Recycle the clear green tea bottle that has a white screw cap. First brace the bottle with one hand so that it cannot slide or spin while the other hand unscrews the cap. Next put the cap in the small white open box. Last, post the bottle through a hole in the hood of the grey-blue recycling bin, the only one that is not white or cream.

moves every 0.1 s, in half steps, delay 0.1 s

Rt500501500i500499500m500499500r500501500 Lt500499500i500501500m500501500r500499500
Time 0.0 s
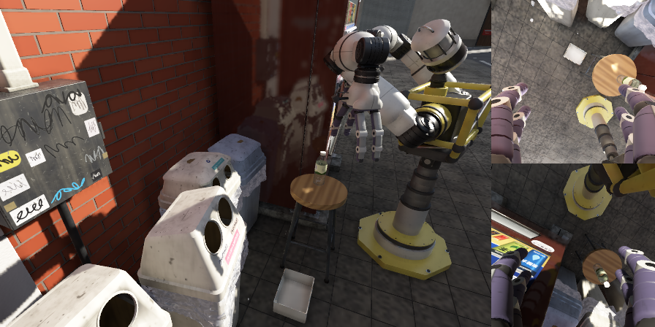C529 R659605629500600500511500401202t529383735i529616735m471616735r471384735e744539709 L603605487500600500489500599202t529617735i529383735m471383735r471617735e615542602

R502504496497502500500t500512500i500488500m500488500r500512500 L497498484495498507500t500488500i500512500m500512500r500488500
R506510492495506497500 L492494457490496516500
R509514489492510496500t500510499i500489499m500489499r500511499 L485490424482492531500t500490500i500511500m500511500r500489500
R510514487489510496500t500506499i500490499m500490499r500510499 L479486395475490545500t500494500i500511500m500511500r500489500
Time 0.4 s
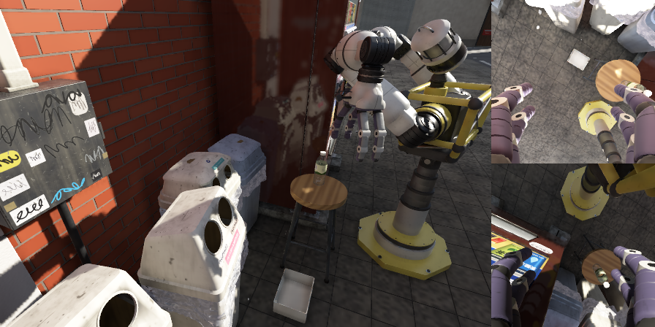C529 R660607627501600497508497400184t529395735i529605735m471605735r471395735e744540710 L601604480491599495487504599185t529605735i529395735m471395735r471605735e615542601

R511516485488512495500t500505500i500489500m500489500r500511500 L480478383469488547500t500495500i500511500m500511500r500489500e515468477
R514522480485516495500t500506500i500488500m500488500r500512500 L482468376464486547500t500494500i500511500m500511500r500489500
R516526479484518493500t500508500i500488500m500488500r500512500 L487458383459484545500t500493500i500511500m500511500r500489500
R514528480481518493500t500508500i500488500m500488500r500512500 L492450386457482542500t500492500i500511500m500511500r500489500
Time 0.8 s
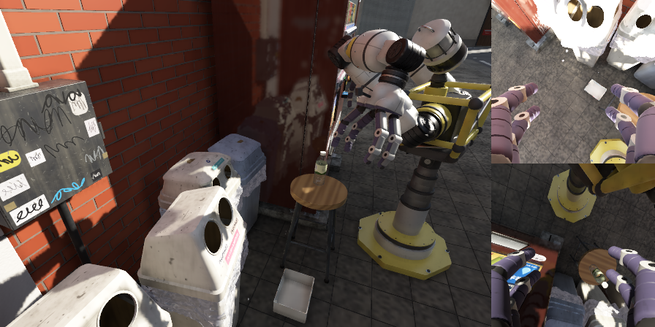C529 R663611623504599487496487401163t529403734i529591735m471591735r471409735e744543714 L595598453460588473474518595164t529598735i529408735m471408735r471592735e617534593

R512528480481518493500t500508500i500488500m500488500r500512500 L498444389454482539500t500492500i500511500m500511500r500489500
R512528480481518493500t500508500i500488500m500488500r500512500 L503440390452480536500t500492500i500511500m500511500r500489500
R510528481481518493500t500509500i500488500m500488500r500512500 L509432396448480534500t500491500i500511500m500511500r500489500
R507528484481516493500t500510500i500488500m500488500r500512500 L512426403445480531500t500491500i500511500m500511500r500489500
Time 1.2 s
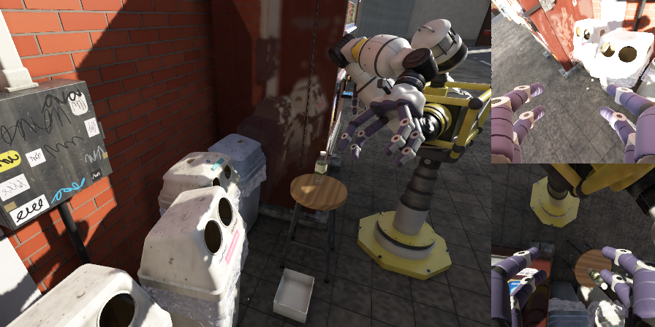C529 R666617617506596473481475405137t529414734i529576734m471576734r471424734e744548722 L594585427444561444455535582139t529587735i529422735m471422735r471578735e616532590

R505526485482516494500t500510500i500488500m500488500r500512500 L514426417444480527500t500491500i500511500m500511500r500489500e465540506
R504526486484516493500t500510500i500488500m500488500r500512500 L515428435443482519500t500491500i500512500m500512500r500488500
R505524488484514493500t500510500i500495500m500495500r500505500 L518426448442482515500t500490500i500512500m500512500r500488500
R502526487482516494500t500510500i500495500m500495500r500505500 L513426460439484512500t500490500i500512500m500512500r500488500
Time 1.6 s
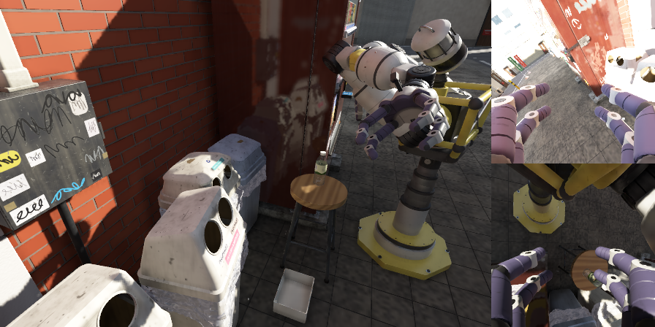C529 R668623613506591459466463413107t529428734i529561734m471561734r471439734e745556731 L597564407446519418438556555110t529573735i529438735m471438735r471562735e605544588

R502526487482516494500t500512500i500497500m500497500r500503500 L511422470434486509500t500490500i500512500m500512500r500488500
R502526487484516493500t500501500 L513422484434488503500t500489500i500512500m500512500r500488500
R498526488485516495500t500508499i500485498m500485498r500515498e508526528 L510430497438490501500t500488500i500512500m500512500r500488500
R501526489485514495500t500502500i500497500m500497500r500503500e514510522 L512430511439490499500t500488500i500513500m500513500r500487500
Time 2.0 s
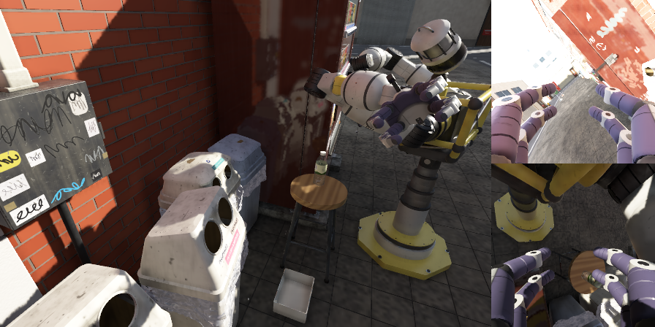C529 R668628610504586449455456422096t529436734i529558734m471558734r471442734e747561736 L599548403452485414433570525085t529561735i529450735m471450735r471550735e588568581

R499526490484514493500t500513499i500486498m500486498r500514498e518498519 L511434522439490496500t500488500i500512500m500512500r500488500
R497526490485516495500t500502501i500507501m500507501r500493501e520496517 L510436531440490494500t500487500i500506500m500506500r500494500
R497526490485516495500e519496516 L515436542438490492500t500487500i500504500m500504500r500496500
R497526490482516494500e517496514 L516438552437490491500t500498499i500504499m500504499r500496499
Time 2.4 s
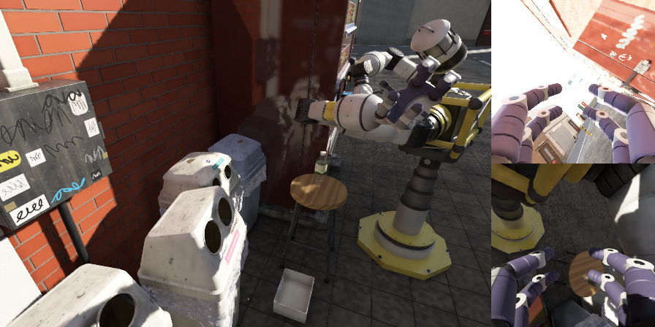C529 R667634606501580439444450434081t529444734i529551734m471551734r471449734e750562740 L602532409457451424436576487057t529545735i529462735m471462735r471538735e575600569

R495528491482518494500e516498515 L519438565434488490500t500493497i500514496m500514496r500486496
R492530491482518494500e514500514 L522440578431488490500t500496499i500504499m500504499r500496499
R491530489482518494500e512500511 L523446588430488489500t500488498i500511497m500511497r500489497e499596403
R492530491484518493500e509502511 L523452596431486490500t500501502i500493502m500493502r500507502e506576405
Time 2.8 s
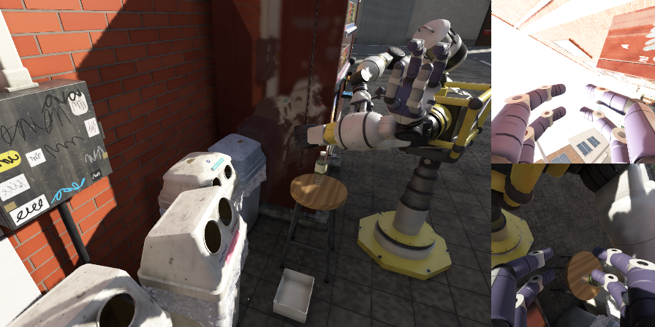C529 R666640604496571429434445449089t529442735i529557734m471557734r471443734e753561743 L606518425458424450445565447041t529537733i529471733m471471733r471529733e572627552

R491530492484518493500e506504510 L524456606430486491500t500500502e509562406
R488532492482518494500e503508510 L524464611430486491500e510548407
R487532490482520494500e502514512 L523474617428484493500r500504501e515534409
R488532492484520493500e499518511 L523480622428484496500e516522410
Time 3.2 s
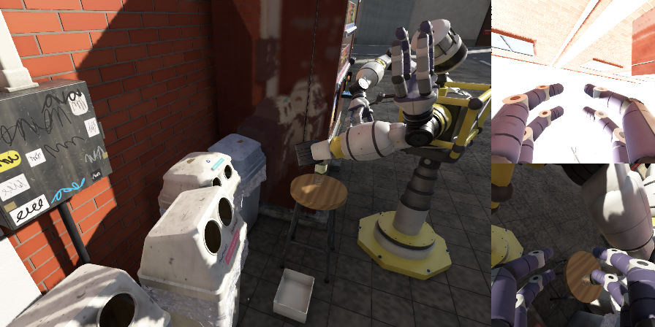C529 R663646601488561421425443467089t529442735i529557734m471557734r471443734e755562745 L612509450456411487457534416045t529536735i529465734m471465734r471535734e573640534

R485530492484518493500e498522510 L521488624430486494500e516512410
R485532492482518494500e495528512 L520496625430486494500e516502408
R484530490483518496500e495536515 L520506625429488497500
R482530491484520493500e493550519 L517516628428488498500
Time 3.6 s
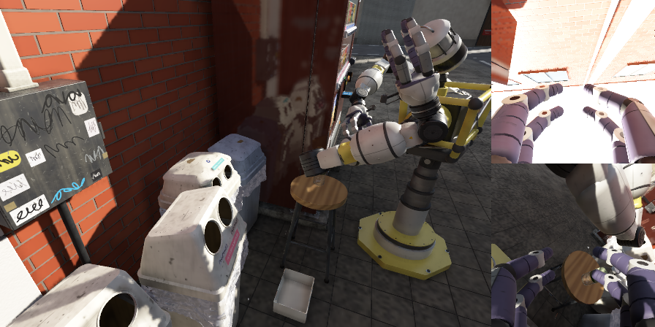C529 R659653599479551416418444486089t529442735i529557734m471557734r471443734e754568748 L616507479452416525470489405045t529535735i529465734m471465734r471536735e576644517

R482530491484520493500e493558522 L513524623428488498500
R481528493482520494500e493562522 L513530623428488498500
R481528493482518494500e493570522 L511540622428490498500
R478530493482518494500 L506548618429492500500
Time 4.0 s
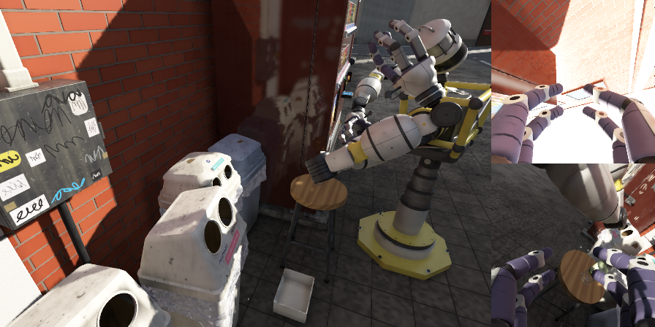C529 R654659596468540414414449508089t529442735i529557734m471557734r471443734e752584753 L619515512447441561480439424045t529535735i529465734m471465734r471536735e582641497

R477528491482520494500 L504556612426494500500
R478526493482520494500 L504562610426494500500
R477526491482520494500 L503566600429496500500
R475526489482520494500 L498572596428500498500
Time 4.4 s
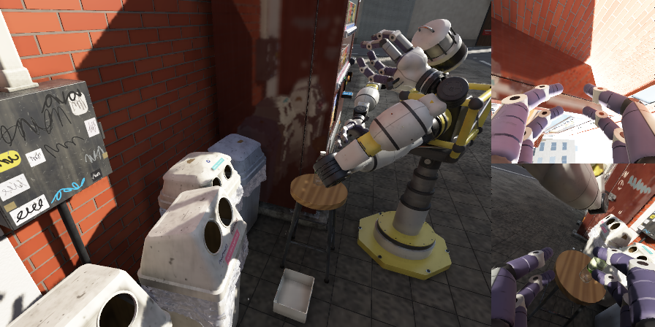C529 R649664595459531414414455525089t529442735i529557734m471557734r471443734e751599756 L620528534443473578485410458045t529535735i529465734m471465734r471536735e586636485

R475524489482518494500 L495578590428504496500
R477524491482518494500 L496582585431504493500
R474524491482520494500 L490590582433506492500
R473522489483520496500 L490592574434508490500
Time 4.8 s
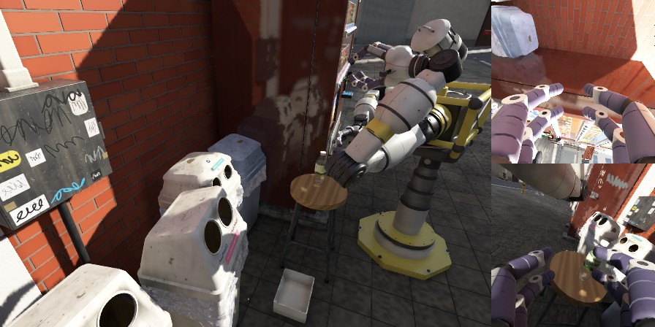C529 R643670593448523417417464542089t529442735i529557734m471557734r471443734e750621758 L619547554444518581482402509045t529535735i529465734m471465734r471536735e593625470

R470524489482520494500 L486600570434512488500
R471522491480520496500 L486604570436514483500
R471520491480520496500 L482606560440514482500
R471518491483520496500 L483606551446516483500
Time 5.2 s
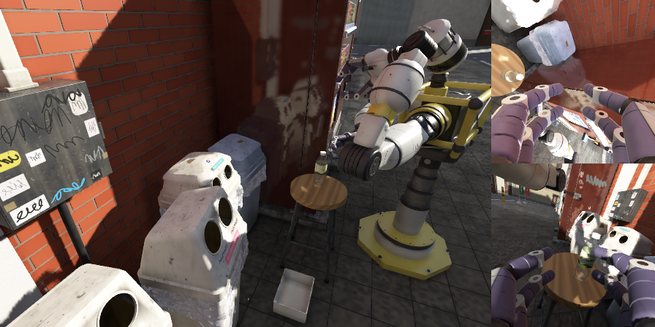C529 R636675591438515423423475558089t529442735i529557734m471557734r471443734e751646755 L616571569455561565475421556045t529535735i529465734m471465734r471536735e601612460

R470518489483520496500 L481612542450516482500
R467520489482520494500 L480622538452518480500
R469518492483520496500e524624445 L482624531456518479500
R473514489483518496500 L483630523459516480500
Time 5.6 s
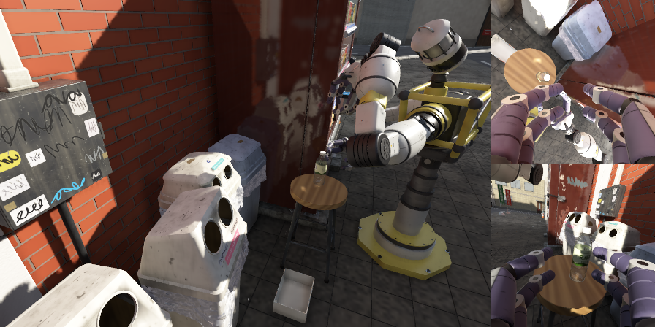C529 R628679589428509431431486571089t529442735i529557734m471557734r471443734e754669746 L613598577473588540475454585045t529535735i529465734m471465734r471536735e605600457

R475512492486516496500 L485632513463516481500
R477510491487514498500 L487634503467516483500
R481508493490512498500 L489616496476514487500
R488506495492508499500 L494596492481510490500
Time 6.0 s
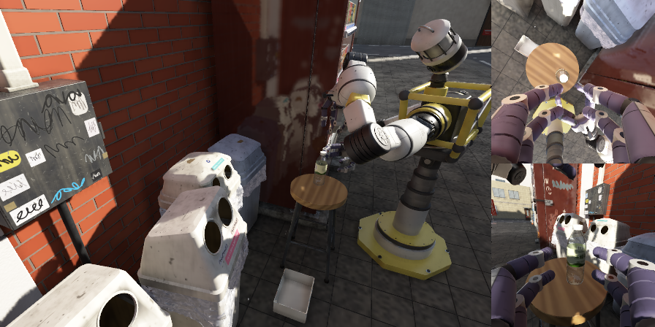C529 R623681587422506438438496578089t529442735i529557734m471557734r471443734e757688735 L611627579491598515482483597045t529535735i529465734m471465734r471536735e604594460

R489504496494508500500 L496574493484508493500
R490506498494506500500 L499548496488506495500
L500524497
L499508498500502500500
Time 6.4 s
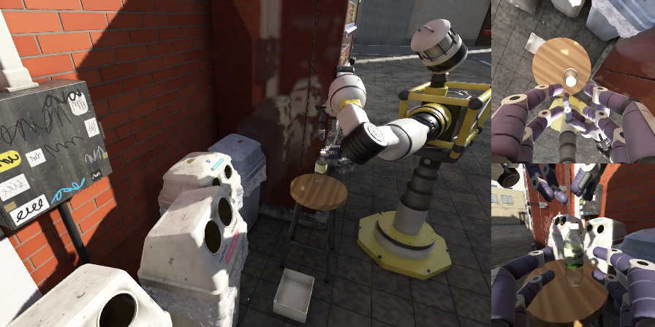C529 R620683587419504442442500581089t529442735i529557734m471557734r471443734e759696729 L610641577498600504486496599045t529535735i529465734m471465734r471536735e602595462

R499500498500502500500
hold
hold
R492500494t500503500i500498500m500498500r500502500 L500506500498496501500
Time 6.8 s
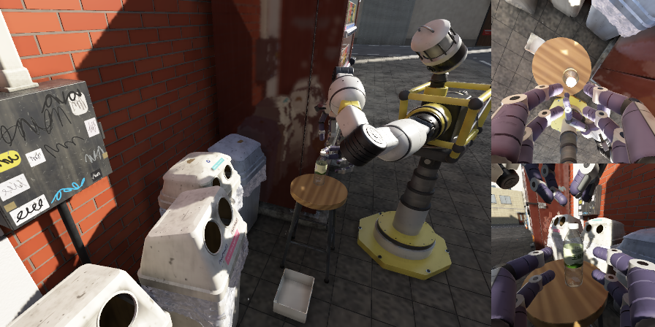C529 R620682587418504442442500582089t529442735i529557734m471557734r471443734e760698728 L610642577498600504487495599045t529535735i529465734m471465734r471536735e601597462

R480500486t500505500i500495500m500495500r500505500 L501516502497494500500
R468500477t500505500 L501524502497492497500
R461502473i500497500m500497500r500503500e465490472 L498526501497490497500
R458500470t500508498i500490498m500490498r500510498 L497530500497490497500
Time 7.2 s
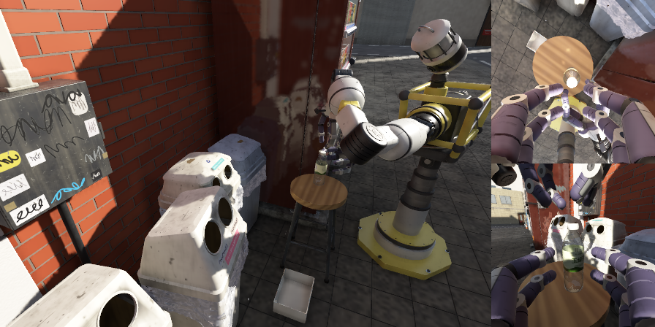C529 R615683583418503442442500582081t529447735i529553735m471553735r471447735e757698724 L610646577498600502482498598045t529535735i529465734m471465734r471536735e601595462

R461500473t500501500i500499500m500499500r500501500 L500532500499492498500
R468502477t500499500 L501534502499494498500
R474502482t500504501i500497501m500497501r500503501 L501534502500494500500
R485500489t500505500i500496500m500496500r500504500 L501528502500496500500
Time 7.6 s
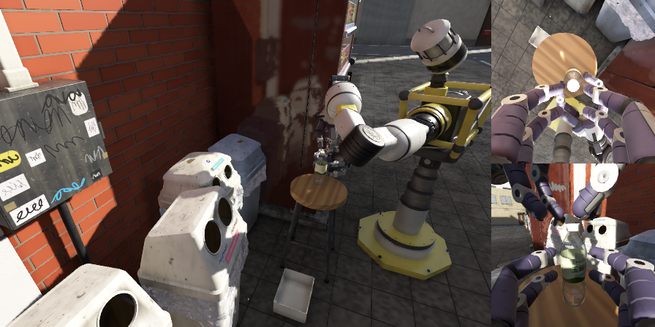C529 R607683577419503442442500581076t529449735i529551734m471551734r471449734e750696717 L610653577500600500476500597045t529535735i529465734m471465734r471536735e600597463

R492502494t500505500i500495500m500495500r500505500 L500524500
R497498497t500505500i500495500m500495500r500505500 L500516500
Rt500505500 L500514500
Rt500505500i500495500m500495500r500505500 L500512500
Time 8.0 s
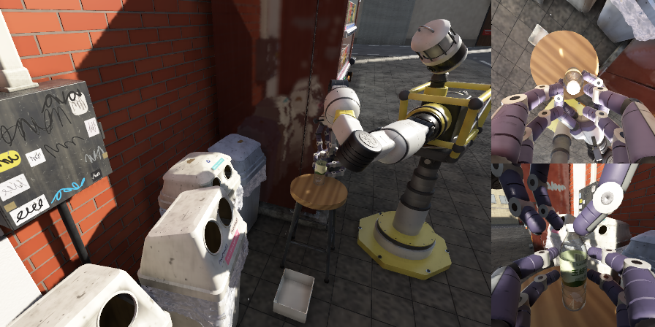C529 R605683576418504442442500582062t529457735i529544734m471544734r471456734e748696715 L610658577500600500475500597045t529535735i529465734m471465734r471536735e599603463

Rt500505500i500495500m500495500r500505500
Rt500500499i500501500r500505500 L500502500
Ri500501500m500501500r500505500
Rt500505499i500494499m500495499r500505499
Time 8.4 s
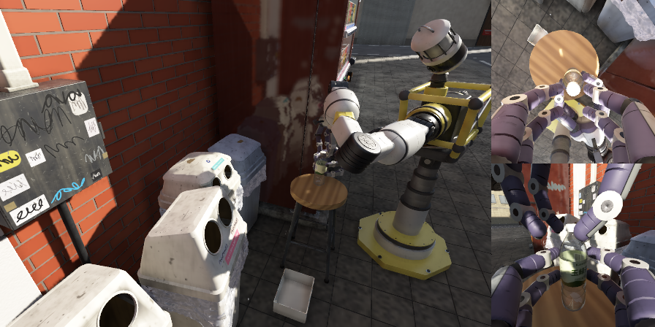C529 R605683576418504442442500582059t529459735i529543735m471541735r471460735e748696715 L610659577500600500475500597045t529535735i529465734m471465734r471536735e599605463

Rt500512498i500483496m500485496r500514496
Rt500518496i500475493m500475493r500522493 Lt500496499i500504500m500504500r500496500
Rt500518494i500475492m500475492r500524492 Lt500493498i500508498m500508498r500491498
Ri500476493m500477493 Lt500497500i500503500m500503500r500496500
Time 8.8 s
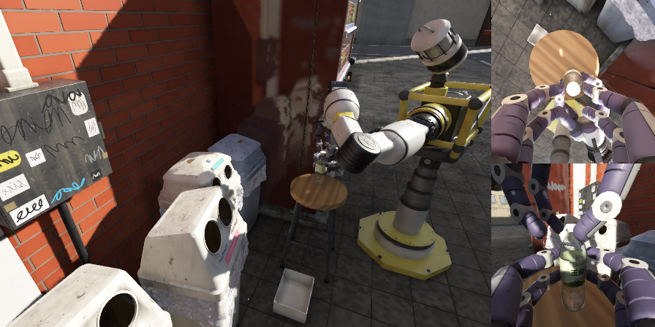C529 R605683576418503442442500582053t529461734i529540734m471539734r471462734e748696715 L610659577500600500475500597041t529533735i529467734m471467734r471534735e599605463

Rt500517495m500478494 Lt500493498i500509497m500509497r500491497
Lt500497501i500502501m500502501r500498501
Lt500496501i500502501m500502501r500497501
Lt500503501i500496502m500501502r500499502
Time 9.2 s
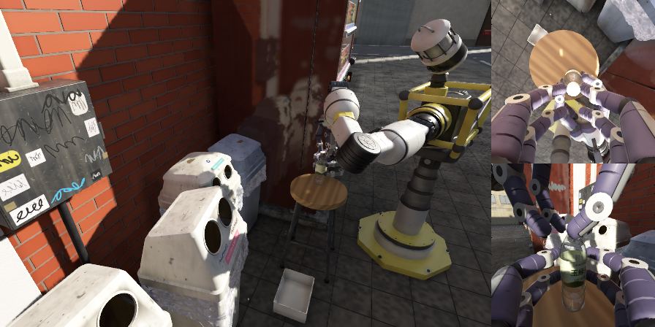C529 R605683576418503442442500582052t530462734i529539734m471538733r471463734e748696715 L610659577500600500475500597030t529527735i529472734m471473734r471527734e599605463

Lm500503501r500496501
Lm500504500r500496500
Lt500493498i500508497m500506497r500493497
Lt500483495i500522493m500518493r500482492
Lt500496500i500504500m500501500r500500501
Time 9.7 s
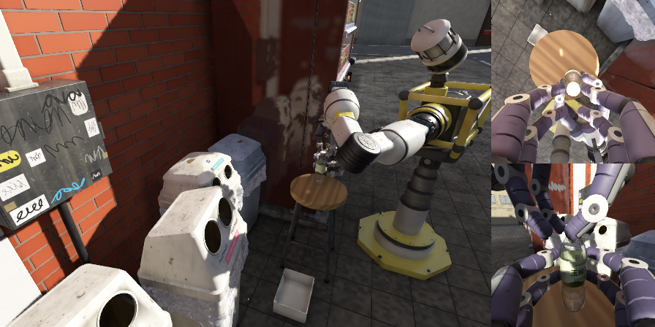C529 R605683576418503442442500582052t530462734i529539734m471538733r471463734e748696715 L610659577500600500475500597032t529529734i529471734m471477734r471522734e599605463

Lt500497499i500506499m500502500r500497500
Lt500488495i500519493m500510496r500489496
L500500500500498500500t500479491i500531486m500526488r500473487
L498500501500488500500t500478491i500531486m500524489r500476488
